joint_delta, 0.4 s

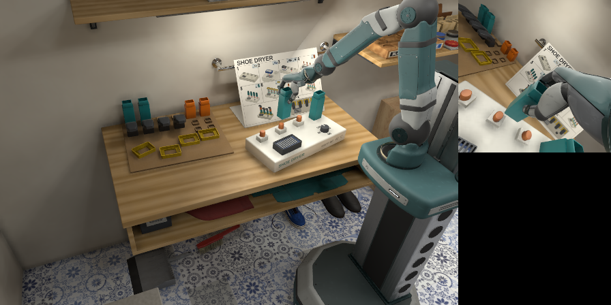R joints 72 9 131 -4 5, 224 -458 1004, 9 -11 -99, 23 -97 12, 30, tips 16 26 124, 24 71 125, 7 71 125. Torso joints 628. Base. Camera 924 668 1751, -29 -73 -62, -93 37 1

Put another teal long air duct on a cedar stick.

R499500499500500485t503529489i499484496m499486495 B441500500
